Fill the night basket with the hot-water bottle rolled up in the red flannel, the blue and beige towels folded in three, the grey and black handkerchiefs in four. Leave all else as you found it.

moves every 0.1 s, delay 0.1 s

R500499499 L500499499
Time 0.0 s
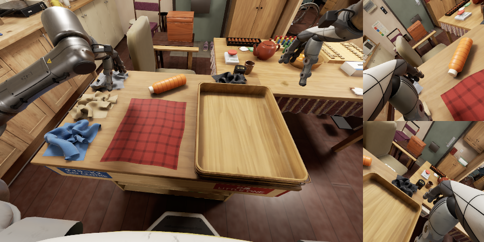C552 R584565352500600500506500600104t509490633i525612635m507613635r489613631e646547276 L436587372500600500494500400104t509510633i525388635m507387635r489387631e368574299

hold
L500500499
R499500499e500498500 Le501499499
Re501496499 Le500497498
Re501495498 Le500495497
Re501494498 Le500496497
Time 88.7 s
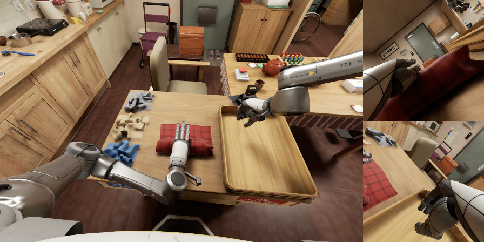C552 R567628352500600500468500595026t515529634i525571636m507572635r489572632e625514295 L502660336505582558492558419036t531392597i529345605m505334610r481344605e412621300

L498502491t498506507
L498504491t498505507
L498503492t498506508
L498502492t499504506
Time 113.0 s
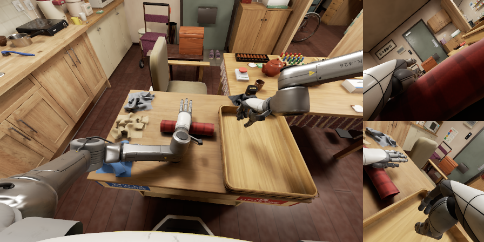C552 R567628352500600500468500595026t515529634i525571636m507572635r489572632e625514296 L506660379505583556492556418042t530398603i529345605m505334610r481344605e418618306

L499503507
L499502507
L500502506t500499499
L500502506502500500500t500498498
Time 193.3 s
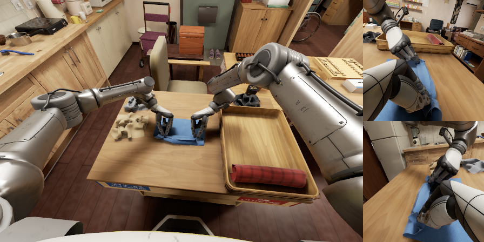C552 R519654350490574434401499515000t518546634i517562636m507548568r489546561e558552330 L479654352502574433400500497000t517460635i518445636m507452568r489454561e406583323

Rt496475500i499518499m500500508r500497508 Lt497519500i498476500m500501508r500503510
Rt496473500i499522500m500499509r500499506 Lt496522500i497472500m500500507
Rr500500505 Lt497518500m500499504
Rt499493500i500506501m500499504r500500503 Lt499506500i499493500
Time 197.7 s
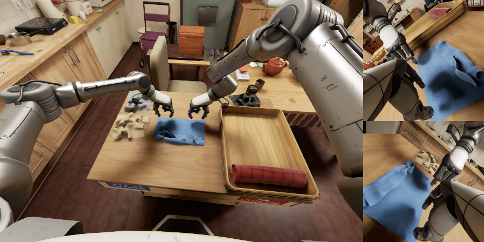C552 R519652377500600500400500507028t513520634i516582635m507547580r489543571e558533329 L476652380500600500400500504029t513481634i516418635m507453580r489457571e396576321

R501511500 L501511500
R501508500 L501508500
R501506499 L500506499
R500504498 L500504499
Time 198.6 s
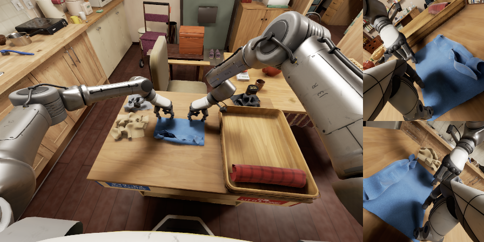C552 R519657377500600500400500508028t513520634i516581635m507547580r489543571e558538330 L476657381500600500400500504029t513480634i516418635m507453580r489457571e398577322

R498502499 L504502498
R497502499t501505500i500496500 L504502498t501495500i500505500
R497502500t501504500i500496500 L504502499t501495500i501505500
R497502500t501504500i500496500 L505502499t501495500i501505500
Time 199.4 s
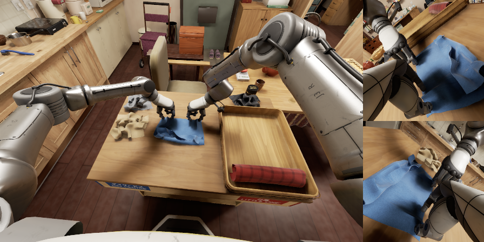C552 R516657378500600500400500507016t515527634i517571635m507547580r489543571e556538330 L479657381500600500400500504014t515471635i517429635m507453580r489457571e400578323

R497502499t501505500i500497500 L504502498t501494499i500504500
R497502499t501505500i500495500 L505502498t501494500i500504501
R496502499t501505500i500496500 L505502498t501495500i500504501
R496502499t501505500i500496500 L505502498t501496500i501504500
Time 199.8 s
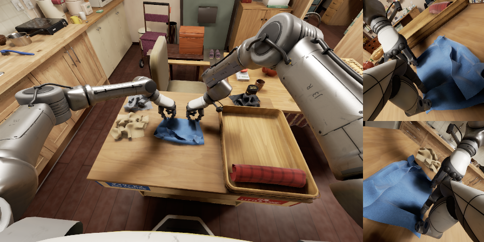C552 R515657378500600500400500508007t516532634i517565635m507547580r489543571e555538330 L481657381500600500400500504004t516465635i517436636m507453580r489457571e400578323

R497502499t501505500i500496500 L504502498t501495500i501505500
R498501499t501506500i500497501 L503502498t501495500i501504500
Rt501506500i500497501 Lt501494500i500504500
R500502499t501506500i501495500 Lt501494500i500505500
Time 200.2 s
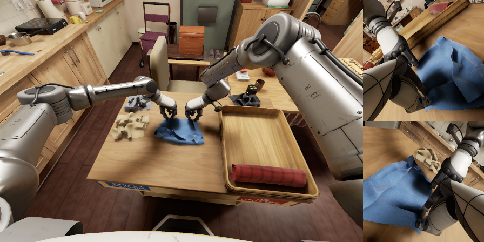C552 R514657378500600500400500508000t516537635i517560636m507547580r489543571e554538330 L482657381500600500400500504000t517461635i518441636m507453580r489457571e401578323

Rt501507499i501494499 Lt501493499i500505499
Rt501503499i501493498 Lt501492499i501506498
R501502499i501495499 Lt501494499i500502499
Rt502518494i503484494m500500498r500500499 Lt502483494i503516494m500500498r500500499
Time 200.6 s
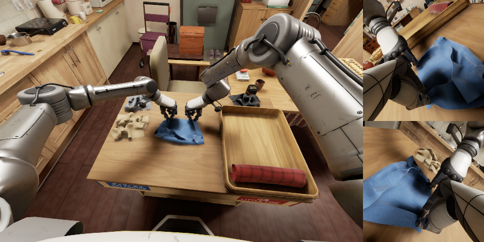C552 R514657378500600500400500508000t516537635i518558636m507547580r489543571e554538330 L482657381500600500400500504000t517459636i518442636m507453580r489457571e401578324

R501501499t504531487i506472486m500500496r500500497 Lt504469486i506530486m500500496r500500497
Rt505541480i507463478 L501502498t505460479i508539478
Rt505539480m500500496r500500497 Lt506460479m500500497r500500497
Rt505539481m500500497r500500497 Lt505460479m500500497r500500497
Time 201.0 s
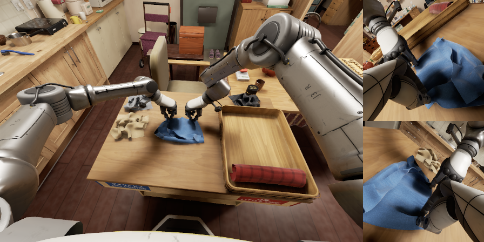C552 R514657378500600500400500508000t517540634i518555635m507547576r489543568e554538330 L482657381500600500400500504000t517458635i518444636m507453576r489457568e401578323

Rt505538481m500500497r500500497 Lt505460479m500500497r500500497
Rt505538481m500500497r500500497 Lt505460479i508538478m500500497r500499497
Rt505538481m500500497r500501497 Lt505460479m500500497r500499497
R500500499t505538481m500500497r500501497 L500501498t505460479m500500497r500499497
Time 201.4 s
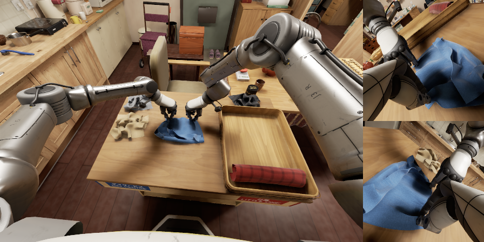C552 R514657378500600500400500508000t517541634i518555635m507547572r489544564e554538330 L482657381500600500400500504000t517458635i518444636m507452572r489456564e401578323

R501495498t505538481m500500497r500501497 L500495498t505460479m500500497r500499497
R502488498t505538481m500501498r500501498 L499488498t505460479m500500497
R503480497499501500500t505538481m500501498r500501499 L498479497t505460479m500499498r500499499
R504473496t505538481m500501499r500502499 L497472495500499499500t505460479m500499498r500499499
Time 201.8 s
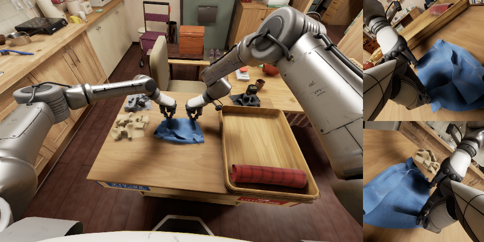C552 R514652377500600500400500508000t517541634i518555635m507548569r489545561e555533329 L481653379500600500400500504000t517458635i518444636m507452569r489455561e399575322

R504467495500501500500t505538481m500501499 L497466494t505460479
R504463494t505538481 L497462493499499500500t505460479e491480500
R503461493500501500500t505538481 L498460491t505460479e491478500
R502462491t505538481 L499461490t505460479e491478499
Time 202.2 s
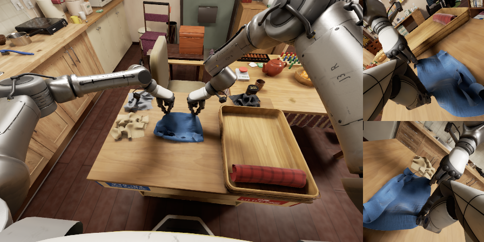C552 R516637375500600500400500510000t517541634i518555635m507549568r489547560e557519326 L480637377501600500400501502000t517458635i518444636m507451567r489454560e393567322

R502462488t505538481 L498462489t505460479e491480498
R502461487t505538481 L498461488500499500500t505460479e490479497
R502462486499501500500t505538481 L499462487t505460479
R502462486t505538481 L500463487t505460479
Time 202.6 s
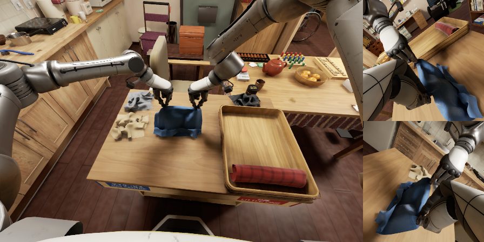C552 R516620370500600500401500510000t517541634i518555635m507549568r489547560e558503320 L479620372501600500400501501000t517458635i518444636m507451567r489454560e387556319

R503462487t505538481 L500462487t505460479
R503463486t505538481 L500463486t505460479
R503463485t505538481 L501463486499499500500t505460479
R503463485500501500500t505538481 L501463485t505460479e497479498
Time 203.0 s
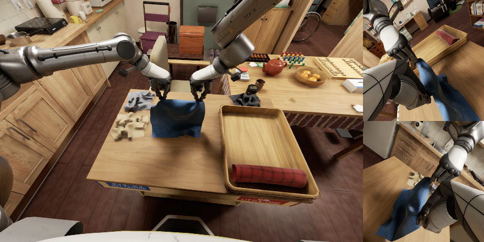C552 R517604364500600500401500511000t517541634i518555635m507549568r489547560e559489312 L479604367501600500400501501000t517458635i518444636m507451567r489454560e384548317

R503463485t505538481 L502463484t505460479e496478496
R504463484t505538481 L503463484500499500500t505460479
R505464483499500500500t505538481e506479477 L503464483t505460479
R505463483t505538481e510478478 L504463483t505460479
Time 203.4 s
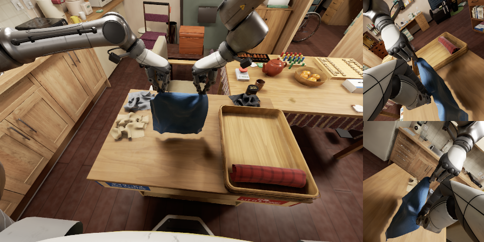C552 R518588358500600500401500512000t517541634i518555635m507549568r489547560e561477301 L479589360501600500400501499000t517458635i518444636m507451567r489454560e381539315

R507467483t505538481e510481479 L506466483t505460479
R509469484t505538481e511483480 L508469485t505460479
R511474486t505538481e512487483 L509474487t505460479
R511480488t505538481e511491486 L510478489t505460479
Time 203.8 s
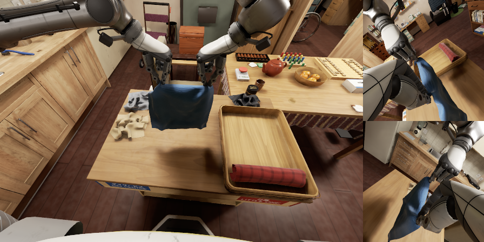C552 R522575352500600500401500512000t517541634i518555635m507549568r489547560e567468291 L482575354501600500400501499000t517458635i518444636m507451567r489454560e381532314

R509485491t505538480e509495490 L509485491t505460479
R507489494t505538480e507497494 L507490493t505460479
R504494497t505538481 L503494496t505460479
Rt505538481 L501497498t505460479
